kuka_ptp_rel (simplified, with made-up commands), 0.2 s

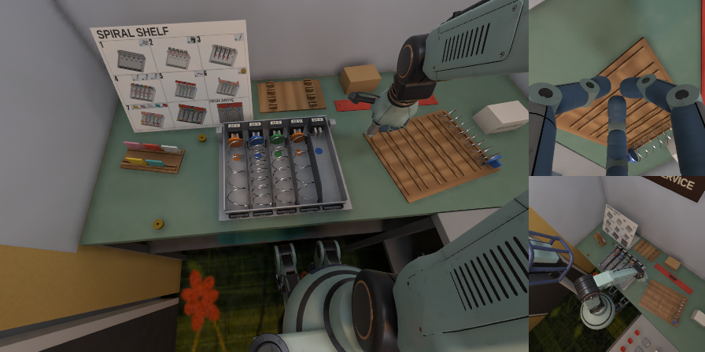R joints 15 -1 123 -10 34 48, 379 -144 135, 19 -21 -96, 55 -79 28, 10, tips 0 -15 145, 10 6 143, -10 6 144. Torso joints 174. Base. Camera 40 205 602, 42 -4 -90, -9 -100 0

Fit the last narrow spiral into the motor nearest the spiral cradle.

PTP_REL {A1 6.69, A2 3.58, A3 -4.62, A4 0.08, A5 4.30, A6 10.64}
GRIP(23.8)
SET_thumb({thumb_x 0.0, thumb_y -4.2, thumb_z 1.5})
SET_index({index_x 4.7, index_y 2.8, index_z 2.0})
SET_middle({middle_x -4.9, middle_y 2.7, middle_z 2.1})
